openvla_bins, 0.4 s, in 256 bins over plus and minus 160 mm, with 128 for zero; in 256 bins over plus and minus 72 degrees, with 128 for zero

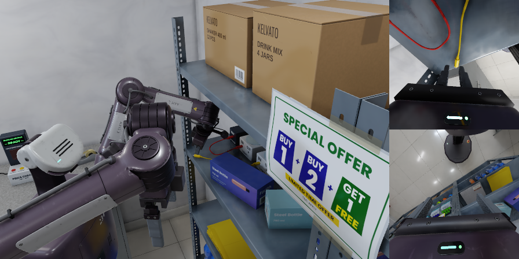R -59 172 607, 6 88 48, 13 -48 87, 110. L 16 86 1338, -16 64 75, -37 66 -65, 23. Base. Camera 2012, -6 -88 -48

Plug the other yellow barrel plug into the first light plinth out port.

128 128 128 128 128 128 255 128 128 129 123 128 131 54 128 128 128
